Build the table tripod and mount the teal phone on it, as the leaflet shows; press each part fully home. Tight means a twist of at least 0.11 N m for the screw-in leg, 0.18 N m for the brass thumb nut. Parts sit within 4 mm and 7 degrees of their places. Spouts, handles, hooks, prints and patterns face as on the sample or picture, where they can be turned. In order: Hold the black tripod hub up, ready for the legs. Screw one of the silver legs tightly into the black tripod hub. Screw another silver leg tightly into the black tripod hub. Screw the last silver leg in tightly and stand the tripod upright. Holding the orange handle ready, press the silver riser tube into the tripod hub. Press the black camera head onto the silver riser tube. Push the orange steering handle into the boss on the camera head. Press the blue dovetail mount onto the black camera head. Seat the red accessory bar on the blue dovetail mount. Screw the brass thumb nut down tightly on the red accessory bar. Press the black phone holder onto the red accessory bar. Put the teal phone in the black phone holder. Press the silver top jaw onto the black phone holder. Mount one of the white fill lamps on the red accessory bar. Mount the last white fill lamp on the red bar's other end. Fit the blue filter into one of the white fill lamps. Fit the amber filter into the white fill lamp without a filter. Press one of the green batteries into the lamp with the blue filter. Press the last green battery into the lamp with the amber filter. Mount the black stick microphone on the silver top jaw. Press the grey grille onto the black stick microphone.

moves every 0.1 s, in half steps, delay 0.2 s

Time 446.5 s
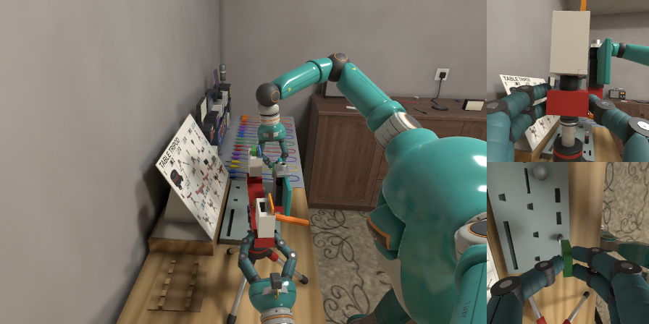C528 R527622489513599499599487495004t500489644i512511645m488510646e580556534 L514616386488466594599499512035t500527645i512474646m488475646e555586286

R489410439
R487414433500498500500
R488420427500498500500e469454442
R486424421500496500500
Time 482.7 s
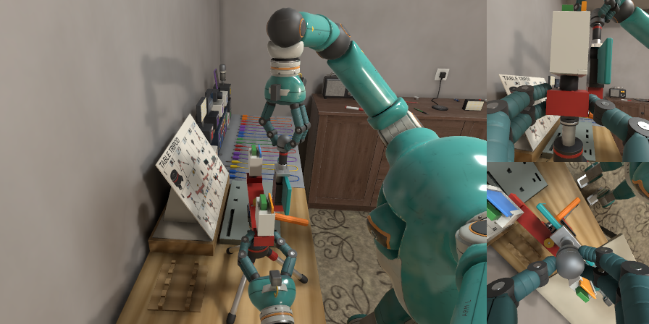C528 R525572418503600494582494444020t500481644i512519646m488518646e561529485 L514616387488468594599499512035t500527645i512474646m488475646e555586287

R496530501t500532482i500473488
R496500501500500500500 L496502501500500500500
hold
hold
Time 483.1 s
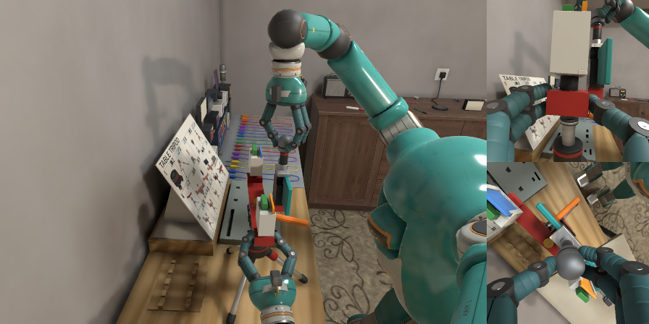C528 R525573418503600494582494444019t500482644i512520646m488518646e560529485 L514616387489468594599500512035t500527645i512474646m488475646e555586287

hold
hold
hold
R496502501502500499500
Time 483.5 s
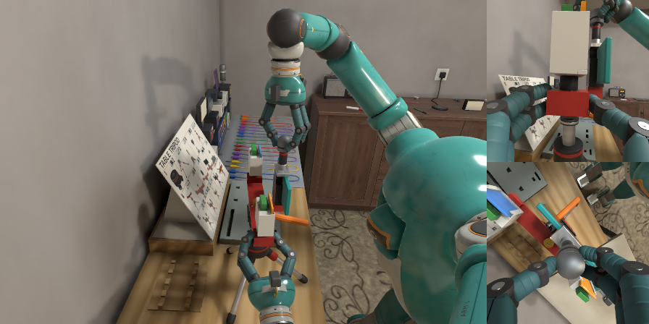C528 R525573418503600494582494444020t500482644i512520646m488518646e560529485 L514616387489467594599500511035t500527645i512474646m488475646e555586287

hold
hold
Rt500525488i500479492m500480492
Rt500509497i500492498m500493498
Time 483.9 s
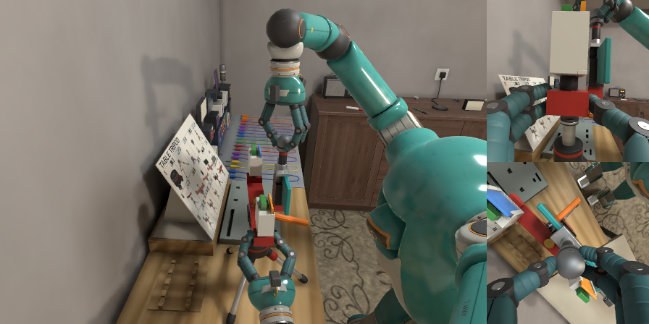C528 R524572418504600495582494444021t500481644i512520646m488519646e560529484 L514616387489467594599500512035t500527645i512474646m488475646e555586287

Rt500499500i500501500m500501500
Rt500498500i500502500m500502500
Rt500497500i500503500m500503500
Rt500496500i500503500m500503500
Rt500491501i500507500m500509500
R498500501t500493501
Ri500504500m500506500
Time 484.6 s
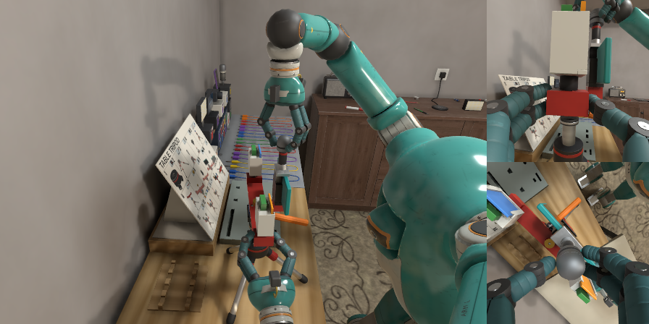C528 R524573418504600495582494443029t500477644i512524646m488522646e560529484 L514616387489467594599500511035t500527645i512474646m488475646e555586287

Rt500498500
hold
Rt500499500
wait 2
R500480500
R501458504
